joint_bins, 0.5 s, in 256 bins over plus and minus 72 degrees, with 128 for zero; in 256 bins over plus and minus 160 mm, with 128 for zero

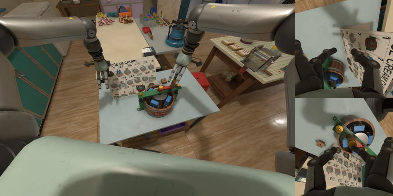R joints 112 14 -121 69 -71 36 -15, 627 -109 297, -8 11 -99, -93 34 12, 36, tips 0 -28 145, 23 99 132, 0 26 146, -23 102 129. L joints 112 44 -125 84 -74 18 -43, 586 361 243, -1 0 -100, 99 17 -1, 37, tips 0 28 145, 23 -102 129, 0 -26 146, -23 -102 129. Torso joints 762. Base. Camera 127 12 736, 55 8 -83, 14 -99 0

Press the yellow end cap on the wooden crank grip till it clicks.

125 128 128 128 130 126 128 75 128 128 128 128 130 126 128 128 128 128 128 128 128 127 128 127 128 128 128 75 128 128 128 128 128 128 128 128 128 128 128 128 128 128 128 128
